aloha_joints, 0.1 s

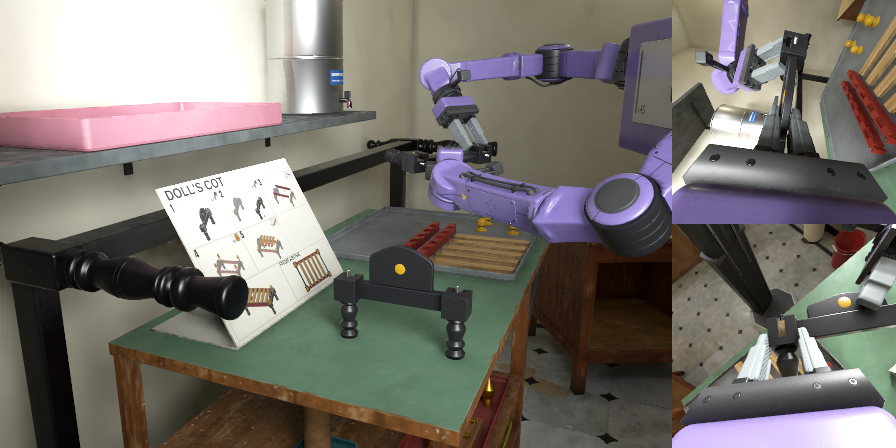R joints 101 73 76 101 94 115 -139, 407 -283 1052, -41 51 -75, 79 61 -1, 40. L joints 43 15 117 82 -31 -44 8, 477 -171 1026, -4 -100 7, 3 -7 -100, 16. Torso joints 807. Base. Camera 588 1091 1204, 10 -96 -25, -99 -10 -1
[0.744, 0.267, 2.046, 1.435, -0.544, -0.766, 0.144, 0.17, 1.755, 1.274, 1.320, 1.754, 1.642, 2.015, -2.429, 0.42, 0.807, 0.000, 0.000, 0.000]

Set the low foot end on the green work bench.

[0.744, 0.268, 2.045, 1.436, -0.546, -0.763, 0.145, 0.00, 1.754, 1.278, 1.323, 1.761, 1.644, 2.004, -2.426, 0.70, 0.807, 0.000, 0.000, 0.000]
